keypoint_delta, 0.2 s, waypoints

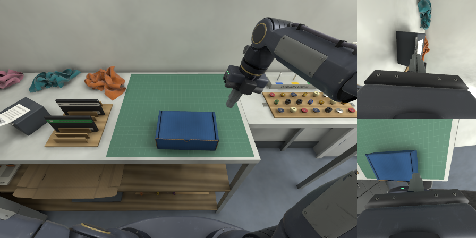R 172 392 410, -21 98 0, 98 21 -2, 0. L -665 468 386, 36 34 87, 16 -94 30, 0. Base. Head 0 49. Camera 1379, 0 75 66, 100 0 0

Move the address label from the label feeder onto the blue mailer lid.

R500500499500499501500499501 L490488481500500499500500499 B500500500
